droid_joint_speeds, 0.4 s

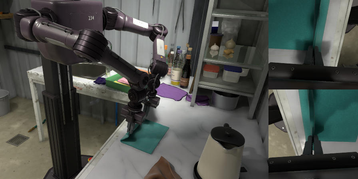R joints 86 -3 -126 80 -55 9 76, 392 28 63, -13 -2 -99, 98 16 -13, 4. L joints 71 48 -106 103 -66 -12 62, 366 210 62, -13 -2 -99, -98 -16 13, 3. Torso joints 826. Camera 873 -669 676, -51 75 -42, 82 58 5

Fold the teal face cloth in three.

[-0.32, -0.28, -0.02, -0.94, -0.27, 0.54, -0.55, 1.00, -0.01, -0.35, -0.07, -0.70, -0.08, 0.53, -0.29, 1.00, -0.005]
